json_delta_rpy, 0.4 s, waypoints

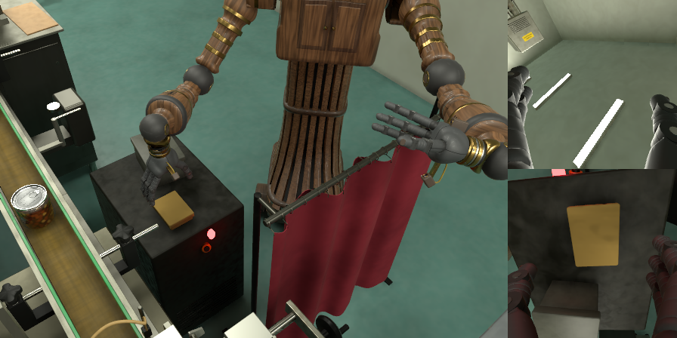R 567 -435 139, -3 4 -100, 70 -71 -5, 125, tips 0 -72 145, 23 71 147, 0 70 147, -23 70 147. L 760 113 595, 1 -97 26, 92 12 38, 126, tips 0 76 145, 23 -74 147, 0 -74 146, -23 -102 129. Camera 1470 -81 1171, -70 -7 -71, -12 99 2

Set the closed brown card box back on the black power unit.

{"done": true}
